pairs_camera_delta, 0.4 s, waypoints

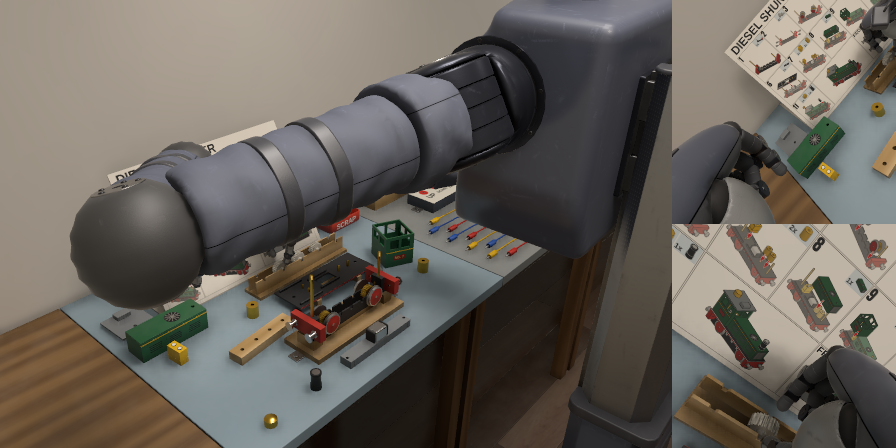R -118 65 1364, 0 88 48, -74 -32 59, 13, tips 15 27 124, 15 67 125, 6 44 75, -10 40 66, -21 39 60. L -216 62 958, 0 88 48, 48 42 -77, 34, tips 15 -13 125, 15 -80 125, 6 -44 74, -10 -40 66, -21 -39 59. Base. Camera 774, 0 -88 -48

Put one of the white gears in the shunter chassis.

R: position x=+0 y=+11 z=+6 rotation rx=+0.0 ry=+0.0 rz=+0.1 grip=+1 thumb thumb_x=+0 thumb_y=+0 thumb_z=+0 index index_x=+0 index_y=+0 index_z=+0 middle middle_x=+0 middle_y=-1 middle_z=-1 ring ring_x=+0 ring_y=+0 ring_z=+0 little little_x=+0 little_y=+0 little_z=+0 | L: position x=+0 y=+0 z=+0 grip=+1 thumb thumb_x=+0 thumb_y=+0 thumb_z=+0 index index_x=+0 index_y=+0 index_z=+0 middle middle_x=+0 middle_y=+0 middle_z=+0 ring ring_x=+0 ring_y=+0 ring_z=-1 little little_x=-1 little_y=+0 little_z=+0 | base forward=+0 left=+0 turn_left=+0.0
